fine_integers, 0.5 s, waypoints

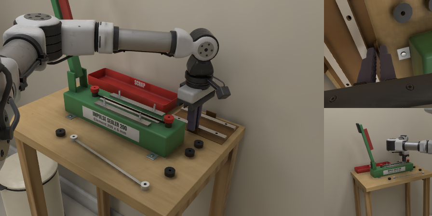R 781 -107 26, 0 0 -100, -98 22 0, 8. Base. Camera 76 -327 487, 79 36 -49, 43 -90 5
78072,-10666,2646,-19577,24516,10,815,0,0,0

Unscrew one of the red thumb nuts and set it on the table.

77576,-10424,9927,-14733,27722,16,3770,5,24,1
